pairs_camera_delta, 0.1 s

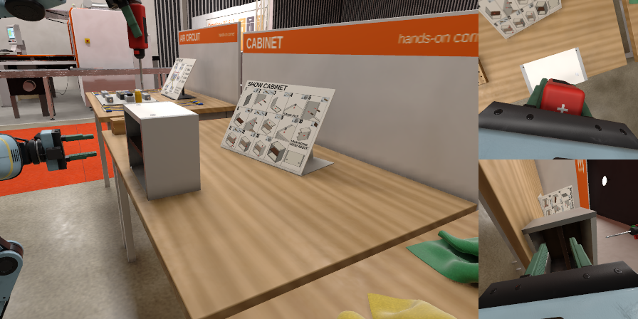R -449 -43 930, 89 -15 43, 0 -94 -35, 44. L -264 -338 819, 35 89 30, -3 33 -94, 42. Base. Camera 1139, 1 -94 -33

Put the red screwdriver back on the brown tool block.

R: position x=+0 y=+0 z=+0 | L: position x=-1 y=-1 z=+0 rotation rx=+0.0 ry=+0.0 rz=+0.0 grip=-10 | base forward=+0 left=+33 turn_left=+0.0
